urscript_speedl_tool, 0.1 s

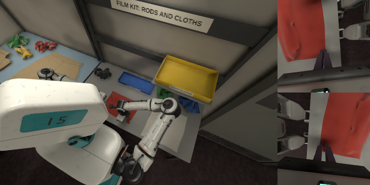R -109 959 303, 0 100 0, 44 0 90, 12. L -297 959 398, 1 100 0, -44 0 -90, 5. Base. Camera 973, -1 87 49, 100 1 0

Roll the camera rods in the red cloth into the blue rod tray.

speedl(in_tool([-0.003, 0.009, 0.000, 0.00, 0.00, 0.00]), a=5) # right
rq_move(243) # right
speedl(in_tool([0.001, -0.012, 0.005, -0.02, 0.01, 0.00]), a=5) # left
rq_move(250) # left
set_base([0.000, 0.000, 0.00])
